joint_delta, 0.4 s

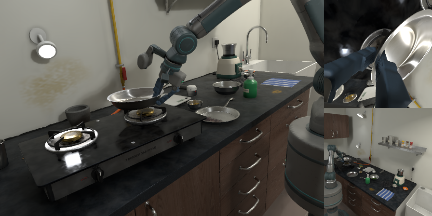R joints -45 22 102 -25 31 136, 521 409 171, 48 17 -86, 82 26 50, 6. Torso joints 134. Base. Camera -131 975 435, 70 -64 -32, -69 -72 -9

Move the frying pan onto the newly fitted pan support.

R506473543445494571494 B500500500
